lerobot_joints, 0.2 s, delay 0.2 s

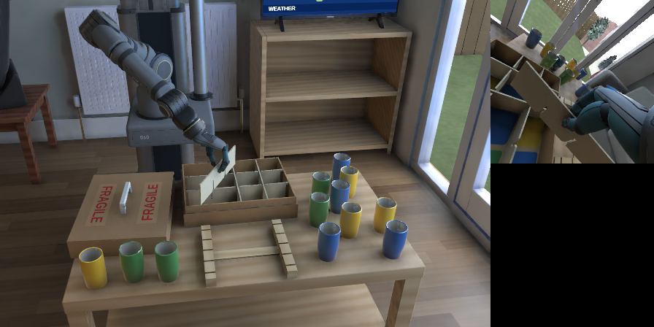R joints 47 48 68 117 -30 18 -34, 455 178 616, 4 6 -100, 45 89 7, 0, tips 13 34 104, 17 45 105, 4 45 105. Torso joints 266. Base. Camera 1556 100 1256, -86 12 -49, 14 99 0
{"j1.pos": 47.1, "j2.pos": 48.2, "j3.pos": 68.2, "j4.pos": 117.4, "j5.pos": -30.2, "j6.pos": 17.6, "j7.pos": -34.1, "grip.pos": 0, "thumb_x.pos": 13.1, "thumb_y.pos": 34.3, "thumb_z.pos": 104.2, "index_x.pos": 17.2, "index_y.pos": 45.4, "index_z.pos": 105.2, "middle_x.pos": 3.5, "middle_y.pos": 45.2, "middle_z.pos": 105.2, "t1.pos": 265.5, "forward.pos": 0.0, "left.pos": 0.0, "turn_left.pos": 0.0}

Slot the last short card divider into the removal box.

{"j1.pos": 59.0, "j2.pos": 58.4, "j3.pos": 77.3, "j4.pos": 124.3, "j5.pos": -33.1, "j6.pos": 29.5, "j7.pos": -51.2, "grip.pos": 0, "thumb_x.pos": 14.6, "thumb_y.pos": 46.4, "thumb_z.pos": 99.6, "index_x.pos": 16.8, "index_y.pos": 37.4, "index_z.pos": 102.1, "middle_x.pos": 3.8, "middle_y.pos": 40.6, "middle_z.pos": 103.1, "t1.pos": 265.5, "forward.pos": 0.2, "left.pos": 0.1, "turn_left.pos": 0.0}
